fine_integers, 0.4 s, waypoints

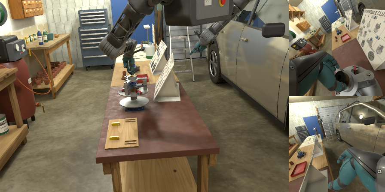R 391 -493 316, 66 15 -73, 23 -97 1, 44, tips 15 6 125, 15 87 126, 7 44 74, -10 41 66. L 553 -34 251, 0 0 -100, -89 46 0, 49, tips 20 -11 125, 24 -75 125, 6 -75 125, -10 -40 66. Base. Camera -783 1052 704, 70 -63 -34, -68 -73 -6
39125,-49264,31555,-28344,-3340,-11148,4447,1497,605,12464,1470,8735,12558,666,4369,7411,-992,4059,6550,55255,-3384,25100,16346,-26802,7,4919,2045,-1057,12504,2406,-7490,12500,619,-7463,12528,-982,-4030,6602,0,0,0

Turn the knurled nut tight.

39274,-49154,31578,-28329,-3333,-11168,4421,1495,621,12466,1472,8718,12558,667,4371,7422,-1043,4068,6473,55458,-1552,25200,16332,-26883,35,4022,1448,-1900,12380,2403,-7497,12498,614,-7463,12496,-984,-4031,6534,2,0,2
